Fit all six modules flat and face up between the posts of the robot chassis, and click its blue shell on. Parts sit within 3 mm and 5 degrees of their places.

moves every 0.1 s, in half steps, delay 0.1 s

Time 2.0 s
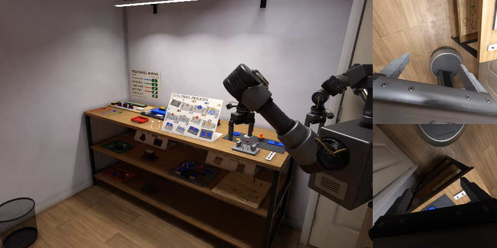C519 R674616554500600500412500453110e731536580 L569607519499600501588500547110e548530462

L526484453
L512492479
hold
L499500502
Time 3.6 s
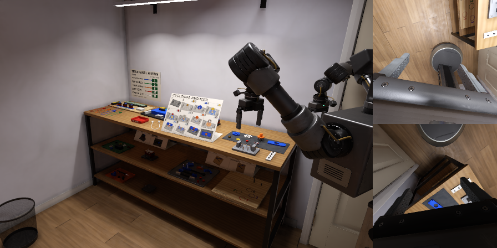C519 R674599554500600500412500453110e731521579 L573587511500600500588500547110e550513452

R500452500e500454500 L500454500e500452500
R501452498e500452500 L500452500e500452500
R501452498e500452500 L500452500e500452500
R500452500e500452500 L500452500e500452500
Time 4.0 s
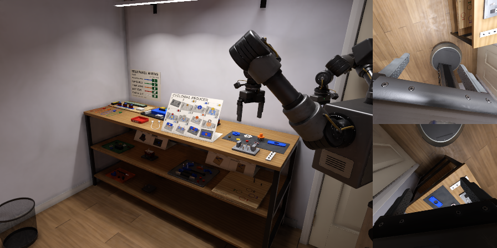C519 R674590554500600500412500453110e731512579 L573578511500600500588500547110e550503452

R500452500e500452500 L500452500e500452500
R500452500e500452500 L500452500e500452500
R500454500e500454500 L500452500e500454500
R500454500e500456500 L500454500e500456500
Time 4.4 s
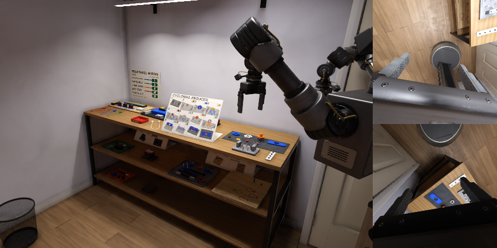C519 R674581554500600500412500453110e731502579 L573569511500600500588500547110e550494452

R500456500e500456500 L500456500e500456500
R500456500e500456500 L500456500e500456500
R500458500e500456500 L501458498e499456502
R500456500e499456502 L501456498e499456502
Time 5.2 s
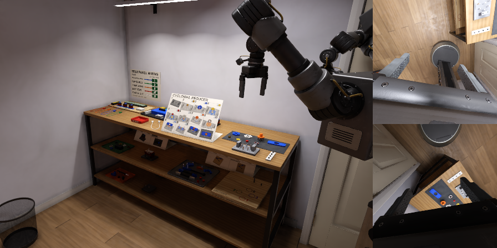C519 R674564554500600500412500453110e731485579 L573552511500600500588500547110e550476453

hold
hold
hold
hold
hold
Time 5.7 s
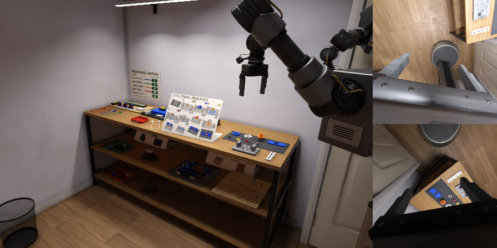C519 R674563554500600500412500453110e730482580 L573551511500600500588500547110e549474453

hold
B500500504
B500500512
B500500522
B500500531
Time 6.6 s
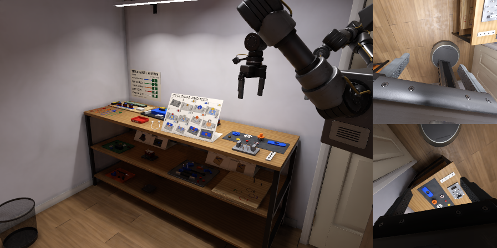C519 R662563553500600500418500442110e715482585 L567551497500600500581500558110e551474436

L500498497 B500500567
B500500572
B500500575
B500500580
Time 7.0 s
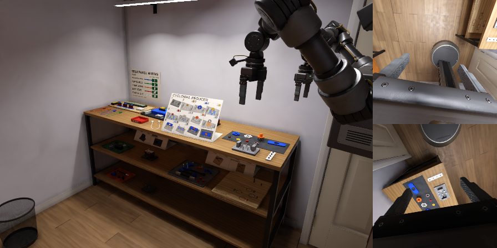C519 R643563547500600500431500427110e689482589 L562551473500600500568500573110e558474410

B500500581
B500500583
B500500581
B500500581
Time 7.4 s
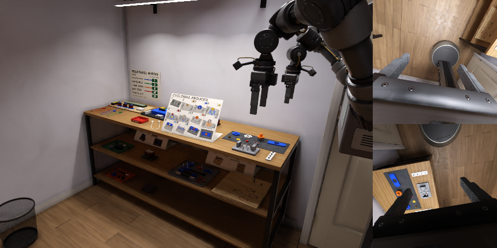C519 R623563534500600500451500413110e657482586 L561551443500600500549500587110e573474381

B500500579
B500500574
B500500570
B500500565
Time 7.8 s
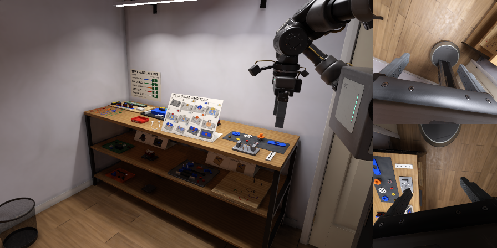C519 R607563518500600500473500404110e628482577 L568551415500600500527500596110e594474358

B500500559
B500500551
B500500544
L500500503 B500500535
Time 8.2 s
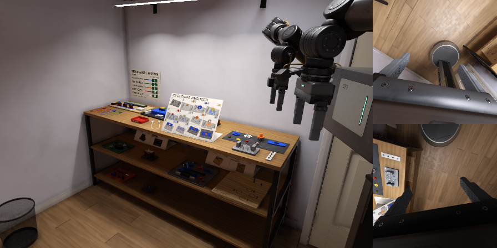C519 R597563503500600500491500400110e607482565 L578551395500600500509500600110e614474343

B500500527
B500500518
R500500503 B500500509
L498498503
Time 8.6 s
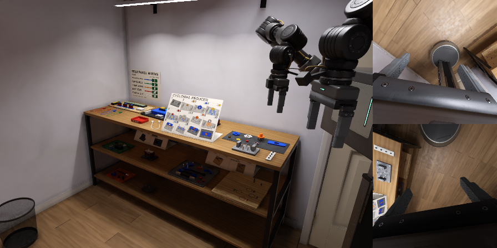C519 R594563496500600500499500400110e598482558 L584551387500600500500500600110e624474338

hold
R500500503
hold
hold
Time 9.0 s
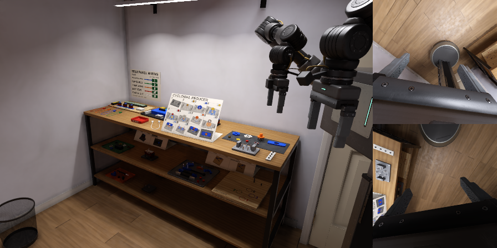C519 R594563496500600500500500400110e598482558 L584551387500600500500500600110e624474338

hold
B501500500
B504500499
B507500497
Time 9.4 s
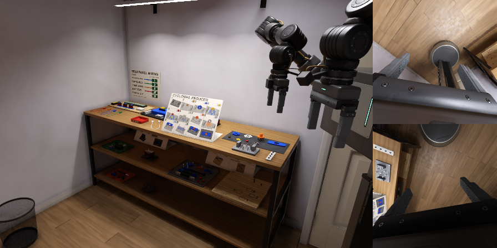C519 R594563496500600500500500400110e598482558 L584551387500600500500500600110e624474338

B511500496
B514500495
B518500493
B521500491
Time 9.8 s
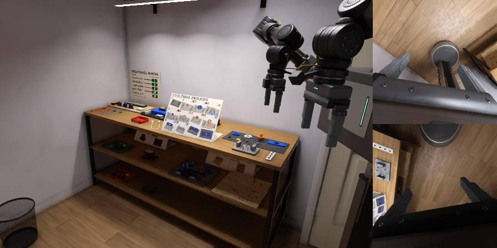C519 R590562497500600500499500400110e594482559 L579551388500600500501500600110e618474339

B524500491
B527500490
B531500488
B534499486
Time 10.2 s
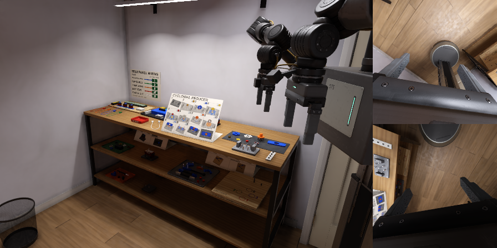C519 R581562500500600500496500400110e587482561 L567551391500600500504500600110e605474340

B537499485
B540499486
B543499486
B546499484
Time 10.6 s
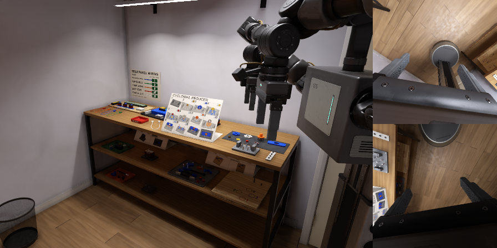C519 R567563504500600500492500400110e576482566 L548551396500600500508500600110e584474344

B549499483
B551499482
B554499480
B556499479
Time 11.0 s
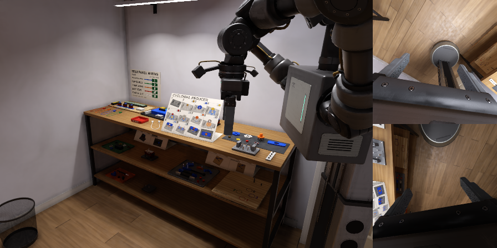C519 R548562511500600500486500401110e561482572 L524551404500600500513500599110e557474350

B559499478
B560499478
L499500502 B563499476
B564498475
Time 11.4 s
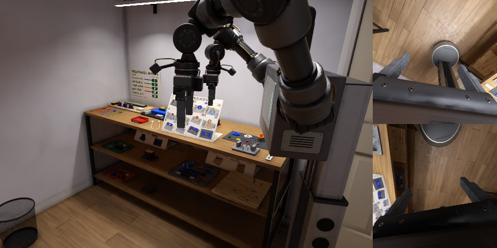C519 R527562521500600500480500402110e543482580 L495551415500600500520500598110e525474360

B566498475
B568498476
B570498475
B571498474
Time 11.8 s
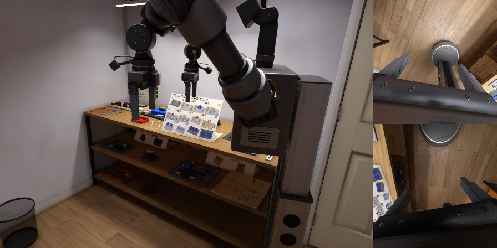C519 R504562533500600500472500404110e524482592 L464551431500600500527500596110e489474373

B573498474
B574498473
B575498473
B576498472
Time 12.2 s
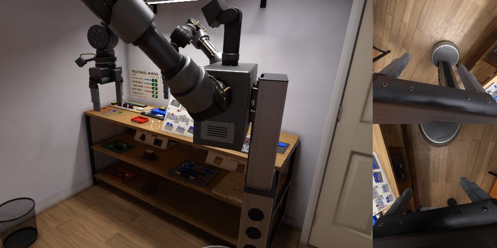C519 R479563549500600500465500406110e505482605 L431551450500600500535500594110e452474391

B576498472
B576498472
R502500501 B576498472
B576498472
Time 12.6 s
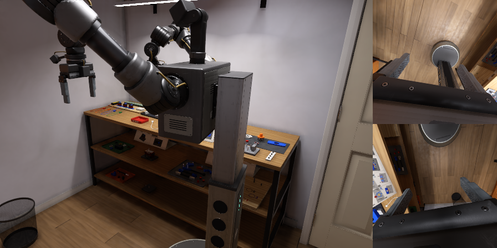C519 R454563568500600500457500410110e485482622 L398551473500600500543500590110e414474412

B576498472
B576498471
B577498471
B577498472
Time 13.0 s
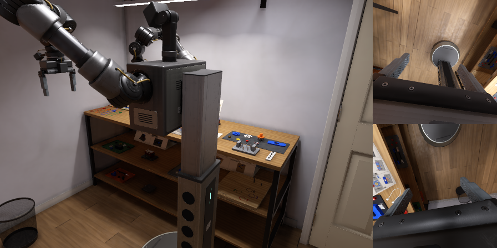C519 R432563589500600500449500414110e467482640 L368551499500600500551500586110e378474437

B576498472
B575498472
B574498472
B574498473
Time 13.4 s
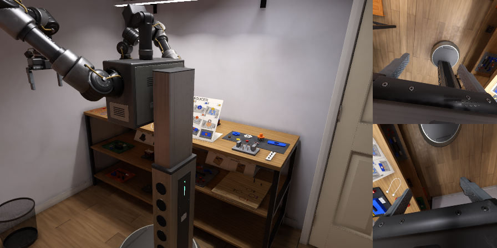C519 R411563611500600500442500419110e450482659 L339551528500600500558500582110e344474465

B571498474
B571498474
B568498475
B567498476
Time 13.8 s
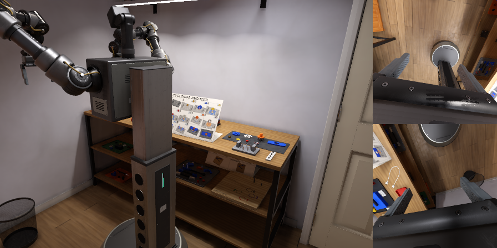C519 R393563635500600500435500424110e436482679 L315551558500600500564500576110e314473494

B565498476
B563498477
B561498478
B560498479
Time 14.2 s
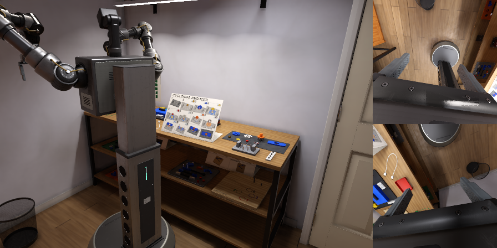C519 R379563657500600500430500429110e425482698 L295551586500600500570500571110e290474523

B558498480
B555499482
L501500498 B552499483
B549499483
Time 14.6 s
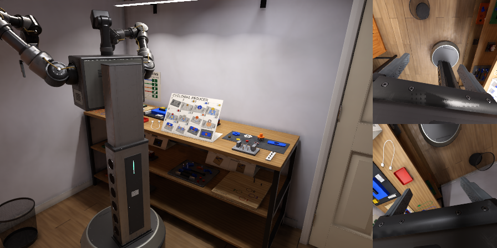C519 R367563677500600500425500434110e416482715 L279551612500600500575500567110e270473549

B547499484
B544499486
B542499486
B538499488
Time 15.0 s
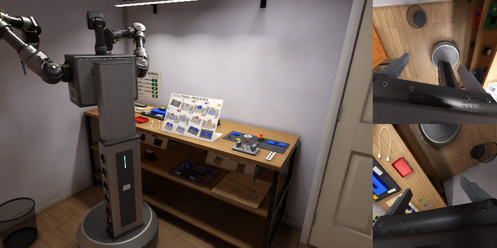C519 R359563694500600500422500438110e410482730 L267551634500600500578500562110e255474572

B535500489
B532500491
B529500490
B525500491
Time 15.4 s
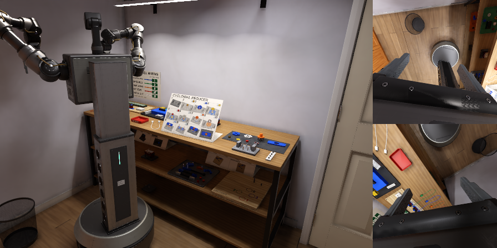C519 R353563708500600500419500441110e406482741 L259551651500600500580500559110e244474589

B522500493
B519500493
B516500494
B512500495
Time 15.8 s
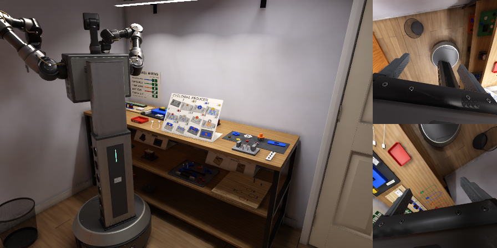C519 R350563716500600500418500443110e403482748 L254551662500600500582500557110e238474600

B509500496
B505500496
hold
hold
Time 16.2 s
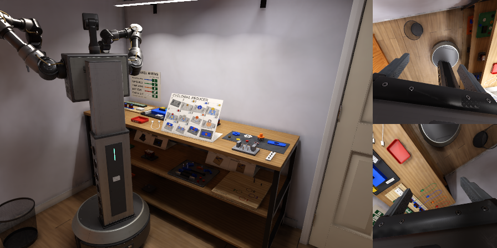C519 R348563720500600500417500444110e402482751 L252551666500600500582500557110e235474605

hold
hold
hold
hold
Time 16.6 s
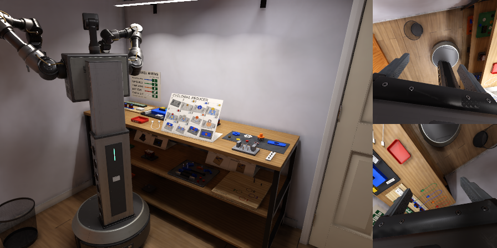C519 R349563719500600500417500444110e402482751 L253551666500600500582500557110e235474605

R499500502
R498500506499506502500
R495500514495514507500
R493500527493524510500
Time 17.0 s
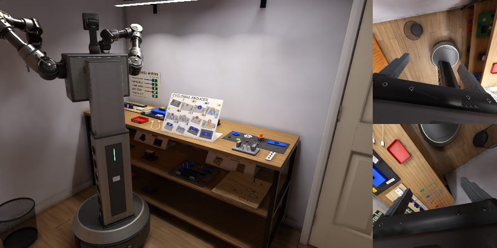C519 R349563720499600500417499445110e402483751 L253551666500600500583500556110e235474605

R491502543489536512500
R493506559487546515500
R495510573484556518500
R502514590482566519500
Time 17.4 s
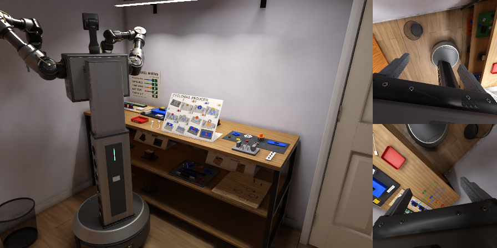C519 R347563728491599494407490465110e410488756 L253551666500600500583500556110e235474605

R516522605480576518500e591578531
R533532619478584517500e600586522
R555546633478592514500e610592512
R582560640476598510500
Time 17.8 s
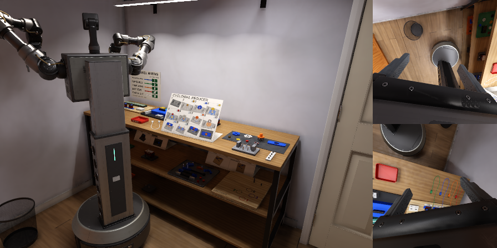C519 R349567747475596489404477516110e428503762 L253551666500600500583500556110e235474605

R612574639477604505500
R641588633477608501500
R671600619477608498500
R699610600477608494500
